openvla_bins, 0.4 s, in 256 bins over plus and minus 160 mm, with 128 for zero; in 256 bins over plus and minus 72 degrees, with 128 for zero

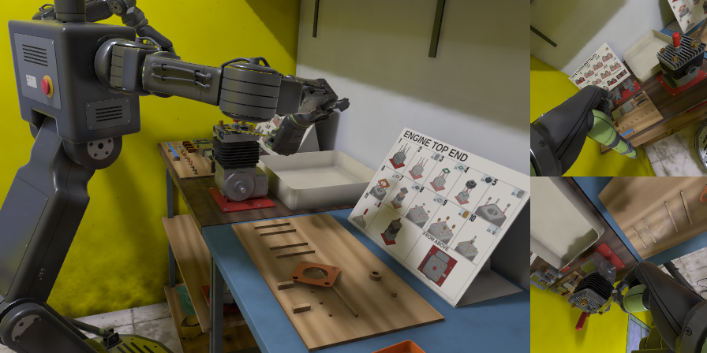R 18 -104 1176, -57 -17 80, 0 98 20, 0, tips 16 45 123, 17 53 125, 7 45 63, -10 43 55, -22 42 51. L -328 -334 1430, -5 93 35, -93 8 -35, 72, tips 15 12 123, 15 -105 124, 6 -44 75, -10 -40 66, -21 -39 60. Base. Camera 559, 4 -94 -35

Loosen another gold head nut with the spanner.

125 127 129 128 128 128 0 128 128 128 128 128 128 128 128 128 128 128 128 128 128 128 128 128 128 128 128 128 190 128 128 128 128 128 128 128 128 128 128 128 128 128 128 128 128 128 128
